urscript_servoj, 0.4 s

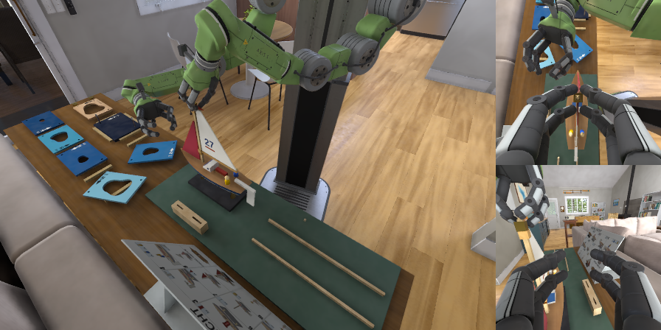R joints 49 16 47 21 139 -142 47, 537 -366 1026, 48 88 -7, 88 -48 -1, 36, tips 18 -26 146, 18 26 146, -18 26 147, -18 -25 147. L joints -40 39 33 53 82 -140 91, 474 -274 1100, -12 -48 -87, -97 25 0, 2, tips 19 10 146, 18 -9 146, -18 -10 146, -18 10 146. Torso joints 738. Base. Camera 991 135 1452, -65 -30 -70, -41 91 -1
servoj([0.8555, 0.2805, 0.8130, 0.3616, 2.4201, -2.4745, 0.8241]) # right
rq_move(182) # right
set_thumb([0.018, -0.026, 0.146]) # right
set_index([0.018, 0.026, 0.146]) # right
set_middle([-0.018, 0.026, 0.147]) # right
set_ring([-0.018, -0.025, 0.147]) # right
servoj([-0.6900, 0.6749, 0.5818, 0.9230, 1.4290, -2.4353, 1.5954]) # left
rq_move(251) # left
set_thumb([0.019, 0.010, 0.146]) # left
set_index([0.018, -0.009, 0.146]) # left
set_middle([-0.018, -0.010, 0.146]) # left
set_ring([-0.018, 0.010, 0.146]) # left
set_torso([0.738])
set_base([0.000, 0.000, 0.0000])

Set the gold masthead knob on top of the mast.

rq_move(183) # right
set_thumb([0.018, -0.025, 0.146]) # right
set_index([0.018, 0.027, 0.146]) # right
set_ring([-0.018, -0.025, 0.146]) # right
servoj([-0.6888, 0.6820, 0.5968, 0.9092, 1.4418, -2.4503, 1.6097]) # left
rq_move(168) # left
set_thumb([0.019, 0.030, 0.146]) # left
set_index([0.018, -0.030, 0.147]) # left
set_middle([-0.018, -0.029, 0.147]) # left
set_ring([-0.018, 0.030, 0.147]) # left
set_base([0.000, 0.000, 0.0002])
